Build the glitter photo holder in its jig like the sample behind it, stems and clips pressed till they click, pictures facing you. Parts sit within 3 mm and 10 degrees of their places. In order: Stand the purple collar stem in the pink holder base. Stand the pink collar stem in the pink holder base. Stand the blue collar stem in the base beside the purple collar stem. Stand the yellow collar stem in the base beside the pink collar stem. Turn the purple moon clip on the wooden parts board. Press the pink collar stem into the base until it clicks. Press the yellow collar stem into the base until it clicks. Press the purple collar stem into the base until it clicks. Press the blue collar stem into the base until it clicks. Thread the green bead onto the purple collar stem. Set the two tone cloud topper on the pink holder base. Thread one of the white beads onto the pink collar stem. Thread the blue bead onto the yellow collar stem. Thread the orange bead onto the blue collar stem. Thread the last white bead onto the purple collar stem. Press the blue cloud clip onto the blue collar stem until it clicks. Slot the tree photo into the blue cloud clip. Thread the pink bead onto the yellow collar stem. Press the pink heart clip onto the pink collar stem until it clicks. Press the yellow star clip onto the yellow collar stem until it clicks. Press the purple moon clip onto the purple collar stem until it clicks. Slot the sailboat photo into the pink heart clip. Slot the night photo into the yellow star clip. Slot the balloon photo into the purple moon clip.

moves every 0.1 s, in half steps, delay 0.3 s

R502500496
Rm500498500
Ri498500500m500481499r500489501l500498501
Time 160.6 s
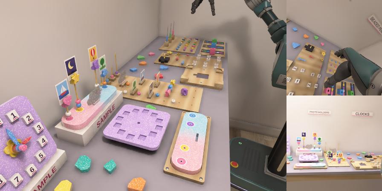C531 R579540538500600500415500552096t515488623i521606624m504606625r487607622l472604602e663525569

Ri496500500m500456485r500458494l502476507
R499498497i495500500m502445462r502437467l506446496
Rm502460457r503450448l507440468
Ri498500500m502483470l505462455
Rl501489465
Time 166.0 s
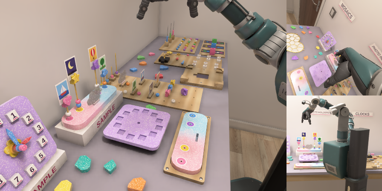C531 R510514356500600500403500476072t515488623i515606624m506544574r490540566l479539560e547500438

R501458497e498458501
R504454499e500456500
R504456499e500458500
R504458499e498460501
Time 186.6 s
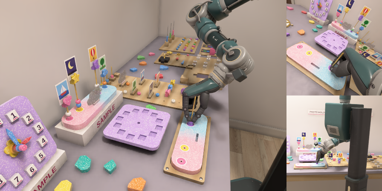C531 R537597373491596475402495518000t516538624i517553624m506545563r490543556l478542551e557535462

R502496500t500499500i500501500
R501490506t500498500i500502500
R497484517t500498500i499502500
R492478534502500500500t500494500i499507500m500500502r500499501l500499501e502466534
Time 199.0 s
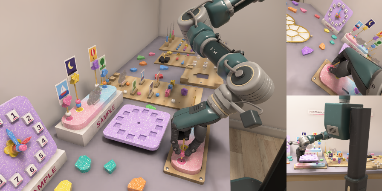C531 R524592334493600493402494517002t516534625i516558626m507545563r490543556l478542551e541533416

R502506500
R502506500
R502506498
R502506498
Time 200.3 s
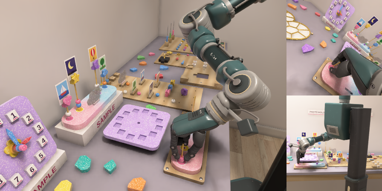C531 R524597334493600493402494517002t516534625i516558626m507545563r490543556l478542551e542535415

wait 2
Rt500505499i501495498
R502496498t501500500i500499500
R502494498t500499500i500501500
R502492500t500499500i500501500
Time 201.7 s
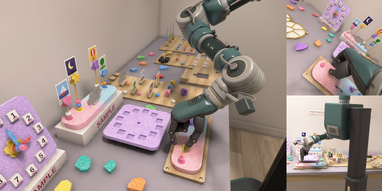C531 R525592345493599491401494514011t515528625i515565626m507543567r490542559l478541554e541532425

R480466607496492501500m500500502r500500502e532444624
R474468604496490499500m500500502l500500502e544440622
R465468604496490499500m500500502r500499501e552434613
R459470603496492499500m500500502r500499501l501500501
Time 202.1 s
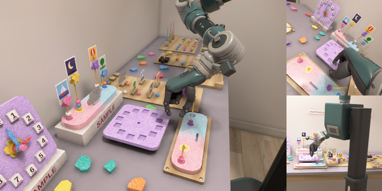C531 R522584368494599488401495509010t515529624i515566626m506543571r490541564l478540558e543523450

R453470600496492499500m500501502
R446472597496492501500
R437472592496492501500
R432474587496492499500
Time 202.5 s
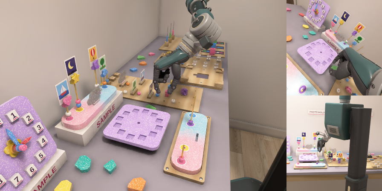C531 R514578390496599484400496502010t515529624i515566626m506543573r490540566l479540559e553510474

R425476582496492499500
R420478579496492499500
R415480574496492499500e505474507
R411480569496490501500
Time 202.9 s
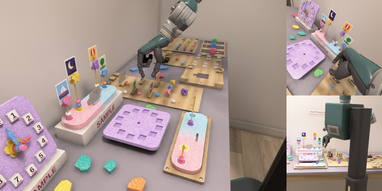C531 R502573407497598481400497497010t515529624i515566626m506544574r490540566l479540559e566501487

R405484561496490501500
R404486553496492499500
R398490546496492499500
R397494540498492500500
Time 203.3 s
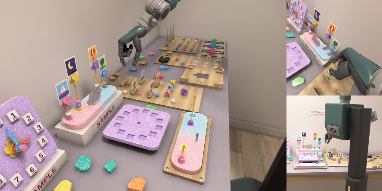C531 R481569424500597478401497490010t515529624i515566626m506544574r490540566l479540559e567496489

R408506530498492500500
R425518521498494500500
R459536511498496500500
R483544507l500499500
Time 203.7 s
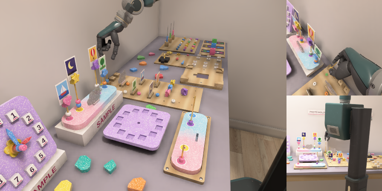C531 R459567434502597475401498484010t515529624i515566626m506544574r490540566l479540559e558497482

R489548508
R491536506
R491520508
hold
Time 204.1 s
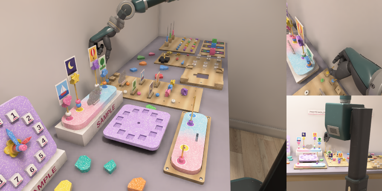C531 R453574435499597475402495483010t515529624i515566626m506544574r490540566l479539560e552503474

Rr499501500
hold
R493508507
hold
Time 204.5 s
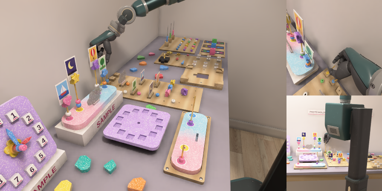C531 R452576435496597476402492484010t515529624i515566626m506544574r490540566l479539560e551504474

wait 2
R493520507r501500500
R494534509
R494552509497496484500
R494562511
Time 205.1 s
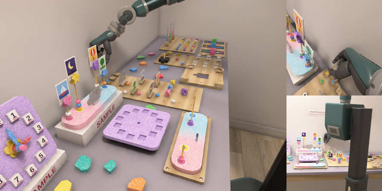C531 R452576435495597476402491484010t515529624i515566626m506544574r489541566l479539560e551504474

R494570511e486542464
R494572511496494487500e485548460
R494564509e487546460
R494550509
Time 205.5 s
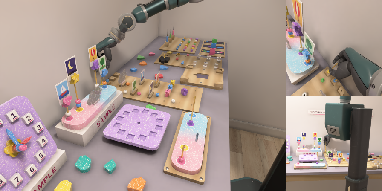C531 R452584435495597477402491485010t515529624i515566626m506544574r490541566l479539560e551508472

R494534509r499499500
R494520509
hold
hold
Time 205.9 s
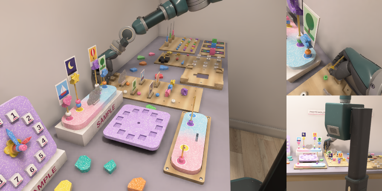C531 R452596436495597477402491484010t515529624i515566626m506544574r490541566l479539560e549515467

Rt500501500i501495499
Rt500503500i501493499
Ri501494500
Rt499503500i500496500r500501500
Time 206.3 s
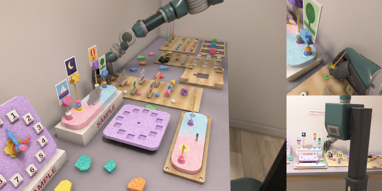C531 R452598436494597477402490485010t515529624i515566626m506544574r490540566l479539560e549517466

Rt499503500i500496500
Ri500499500
Rt500503501
Rt500504501i500501500
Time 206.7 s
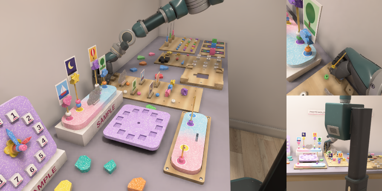C531 R452598436494597477402490485004t515533624i516559626m506544574r490540566l479539560e549517466

Rt501500500i500498500
Rt501504498i501493498m500500499r500500499l500500499
Rt501508496i502489496m500500497r500500497l501500497
Rt501509497i502489496
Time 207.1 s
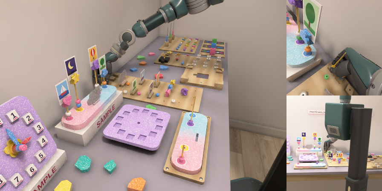C531 R452598436494597477402490485001t515535625i516559626m506544574r490540566l479539560e549517466

Rm500500497r500500497l501500497
Rt500506498i501493498m500500497r500500497
Rt500505499i501494499m500500497l500500498
Rm500500497r500500497l500500498
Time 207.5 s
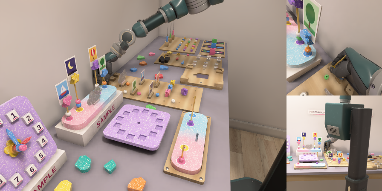C531 R452598436494597477402490485000t516536624i517555625m506544572r490540564l479539557e549517466

hold
Ri500494498m500500498r500501498l500501498
R494496509
R494486509
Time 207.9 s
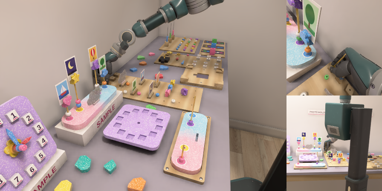C531 R452598436494597476402490485000t516537624i517555626m506544568r490540560l479540555e549517466

R494464509
R492442510r500501500
R492416510t500504499i501494498
R493404507t500505499i501494498m500500499r500501499l500500499
